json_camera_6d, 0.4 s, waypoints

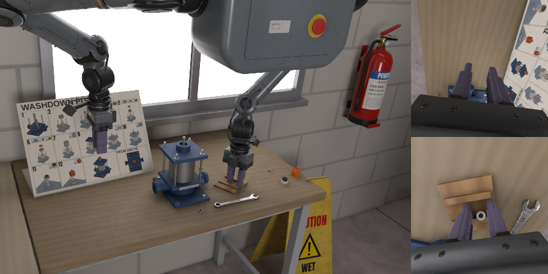R 104 158 1501, -9 90 43, 83 30 -46, 28. L -311 28 1252, -9 90 43, -48 -41 78, 28. Base. Camera 1570, 9 -90 -42
{"right": {"position": [0.104, 0.158, 1.501], "rotation": [0.545, -0.316, 0.776, 0.834, 0.301, -0.463], "gripper": 0.028}, "left": {"position": [-0.311, 0.028, 1.252], "rotation": [-0.874, 0.137, -0.466, -0.478, -0.412, 0.776], "gripper": 0.028}, "base": [0.000, 0.000, 0.000]}

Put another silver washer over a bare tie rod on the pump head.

{"right": {"position": [0.105, 0.157, 1.500], "rotation": [0.546, -0.316, 0.776, 0.833, 0.302, -0.463], "gripper": 0.011}, "left": {"position": [-0.311, 0.028, 1.252], "rotation": [-0.875, 0.136, -0.464, -0.476, -0.413, 0.776], "gripper": 0.028}, "base": [0.000, 0.000, 0.000]}
